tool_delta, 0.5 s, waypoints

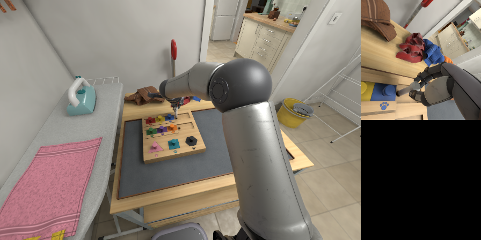R -21 442 496, -3 100 2, 38 0 92, 14, tips 13 26 104, 20 54 105, 5 52 105, -9 36 47. Base. Head -12 47. Camera 1402, 0 73 68, 100 0 0

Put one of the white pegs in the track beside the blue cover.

R499501512500500500486t501515495i499493498m499493497r500500500 B500500500
